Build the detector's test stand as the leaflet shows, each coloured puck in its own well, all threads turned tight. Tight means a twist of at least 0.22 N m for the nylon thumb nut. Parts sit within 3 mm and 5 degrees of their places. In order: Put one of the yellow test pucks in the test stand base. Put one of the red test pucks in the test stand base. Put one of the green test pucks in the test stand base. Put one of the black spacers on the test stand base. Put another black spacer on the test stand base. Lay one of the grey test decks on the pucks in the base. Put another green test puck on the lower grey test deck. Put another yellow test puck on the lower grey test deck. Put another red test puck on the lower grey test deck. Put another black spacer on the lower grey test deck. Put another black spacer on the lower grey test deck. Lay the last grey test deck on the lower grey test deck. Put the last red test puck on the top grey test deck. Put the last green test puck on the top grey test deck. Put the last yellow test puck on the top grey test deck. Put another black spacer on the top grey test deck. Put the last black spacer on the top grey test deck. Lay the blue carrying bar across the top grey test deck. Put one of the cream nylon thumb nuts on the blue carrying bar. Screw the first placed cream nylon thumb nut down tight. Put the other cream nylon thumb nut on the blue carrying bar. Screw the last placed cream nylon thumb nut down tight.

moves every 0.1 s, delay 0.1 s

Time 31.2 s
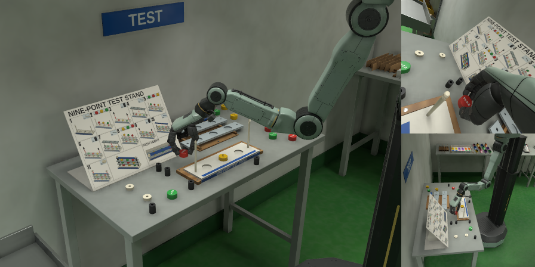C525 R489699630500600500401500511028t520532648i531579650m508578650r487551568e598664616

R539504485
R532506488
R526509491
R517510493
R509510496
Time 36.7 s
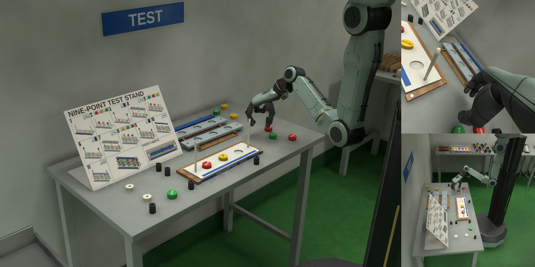C525 R569698693501600505408499540047t519523649i531589650m508590650r487548579e633670610

R526507505500502498500
R518507504
R511508502
R505507501
hold
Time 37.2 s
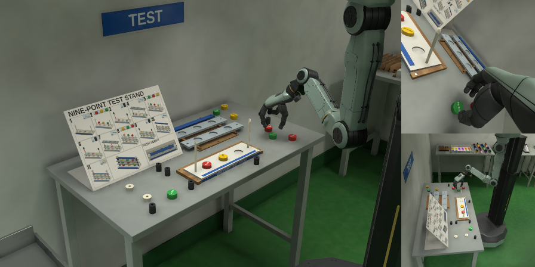C525 R583702696502600505410500543047t519523649i531589650m508590650r487548579e634670606

hold
hold
R500508500
R500516500
R500518500
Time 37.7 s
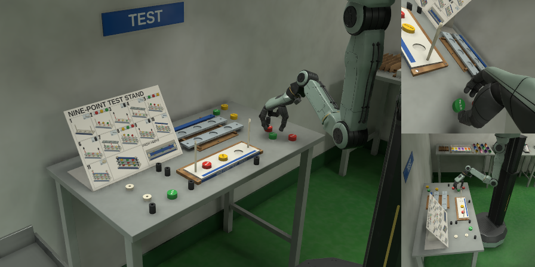C525 R583705696503600505410500543047t519523649i531589650m508590650r487548579e634670606

R500515500t500502500i500498500m500498500
R500512500t500504499i499497499m500498499
R500509500t500502500i500498500m500498500
hold
hold
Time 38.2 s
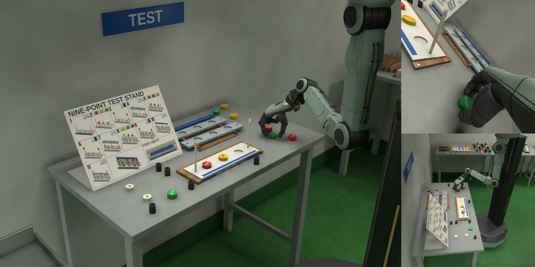C525 R583712696503600505410500543042t519526648i531587650m508588650r487548579e635670604

hold
R500500500t500502500i500496500m500496500
Rt500506500i500494500m500493500
Rt500509500i500494500
Rt500504500i500494500m500494500
Rt500499500i500495500m500495500
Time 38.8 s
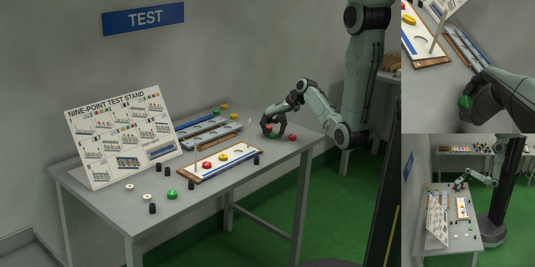C525 R583712696503600505410500543032t519530649i531582650m508581650r487548579e635670604

Rt501504499i499496499m500497499
Rt501512497i499496498m500497498r500500497
Rt502518496i499495498m500496498r500500496
Rt501516496i499494498
Ri499491498m499493498r500500497
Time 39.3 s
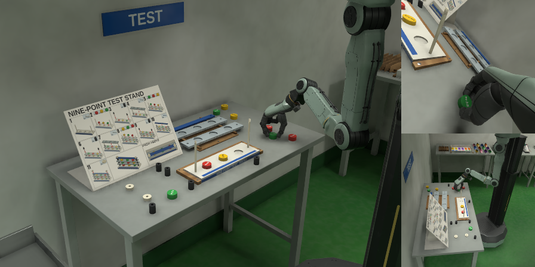C525 R583712696503600505410500543028t519532648i531580650m508579650r487548577e635670604

Rr500500497
Rr500500497
Rr500501497
R499494499r500501497
R498483498
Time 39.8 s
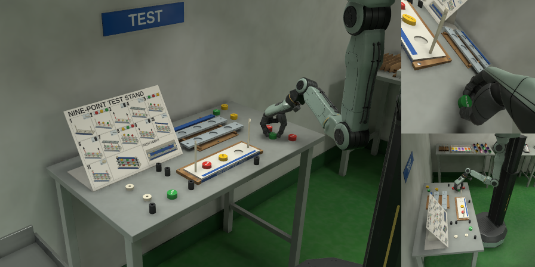C525 R583712696503600505410500543028t519532648i531579650m508579650r487549572e635670604

R494473493r500501497
R487465487
R481461481500499500500
R476461476r500502499
R474462474
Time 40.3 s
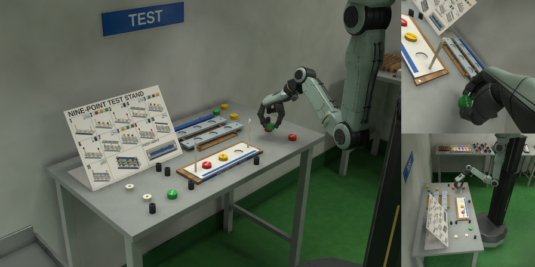C525 R577696691503600506409500542028t519532648i531579650m508579650r487550568e635670605

R473463473
R473464472
R473464472499499500500
R471467471
R469472469
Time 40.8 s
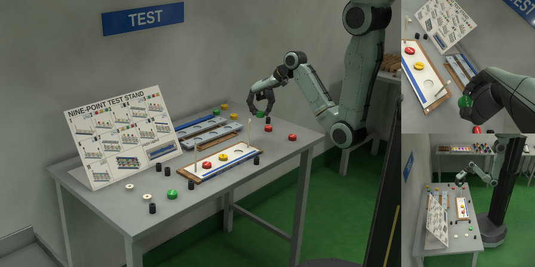C525 R563675676503600506409500542028t519532648i531579650m508579650r487552567e633670610

R469482469
R470496470499499501500
R474512473
R478526478
R484538484
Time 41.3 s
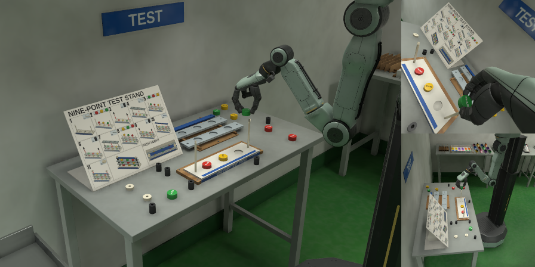C525 R546669659503600506409500541028t519532648i531579650m508579650r487552567e628670613

R490547490500499501500
R496549495
R499545498
R501539500
R501532501
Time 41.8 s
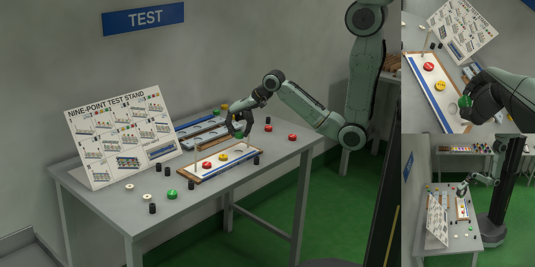C525 R541692653503600506409500540028t519532648i531579650m508579650r487552567e639670606

R501524501
R501517500500500500500
R501510500
R500504500
hold
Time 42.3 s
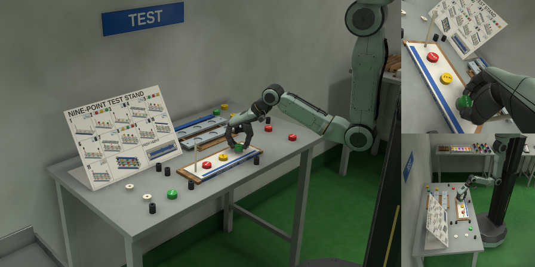C525 R541704654502600506409500540028t519532648i531579650m508579650r487552567e643669604

hold
R500500500
R500502500
R500504500
R500505500
R500505500
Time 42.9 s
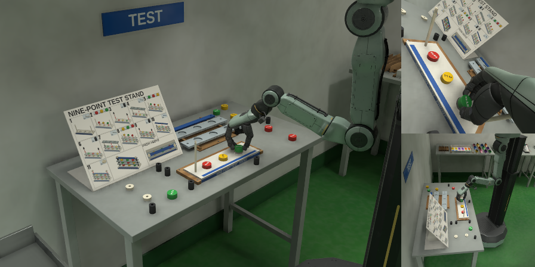C525 R541706654502600506409500540028t519532648i531579650m508579650r487552567e643669604

R500504500
R500504500
hold
hold
hold
